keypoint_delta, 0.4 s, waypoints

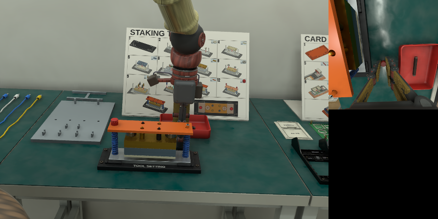R 60 421 793, -1 100 1, 1 -1 100, 16. Camera 1246, 2 39 92, 100 -4 0

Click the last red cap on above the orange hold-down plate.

R502381481501501506501501492
